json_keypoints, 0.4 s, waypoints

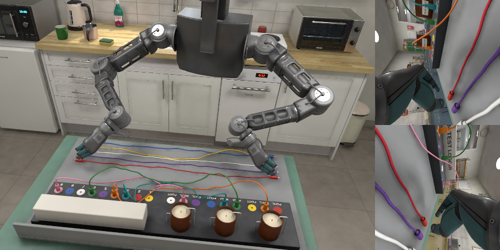R 608 -392 59, 13 -76 -64, 99 12 6, 10, tips 15 29 124, 15 65 125, 6 43 74, -10 40 66. L 452 372 59, -18 75 -64, -96 -28 -6, 10, tips 15 -29 124, 15 -65 125, 7 -43 74, -10 -40 66. Base. Camera 1387 269 899, -78 -21 -59, -28 96 3
{"right": {"points": [593.1, -301.2, 135.5, 593.1, -394.2, 58.1, 623.3, -390.6, 59.9], "thumb": [14.6, 28.7, 123.9], "index": [15.0, 64.8, 125.1], "middle": [6.3, 43.5, 74.2], "ring": [-9.9, 40.0, 65.8]}, "left": {"points": [473.6, 282.0, 135.7, 438.1, 368.0, 58.5, 466.8, 376.2, 60.2], "thumb": [15.0, -29.1, 123.9], "index": [15.0, -64.7, 125.3], "middle": [6.6, -43.3, 74.0], "ring": [-9.8, -40.2, 65.9]}, "base": [0.0, 0.0, 0.000]}

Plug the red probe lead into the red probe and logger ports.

{"right": {"points": [589.3, -298.5, 97.5, 591.8, -398.4, 29.5, 621.5, -393.1, 29.4], "thumb": [14.6, 30.1, 123.9], "index": [14.9, 63.2, 125.1], "middle": [6.2, 43.6, 74.0], "ring": [-9.9, 40.0, 65.9]}, "left": {"points": [477.4, 280.1, 97.4, 438.6, 372.5, 29.6, 468.4, 379.9, 29.5], "thumb": [15.1, -29.0, 124.0], "index": [14.7, -64.7, 125.3], "middle": [6.5, -43.4, 73.7], "ring": [-9.8, -40.6, 66.2]}, "base": [-0.1, 0.0, 0.000]}
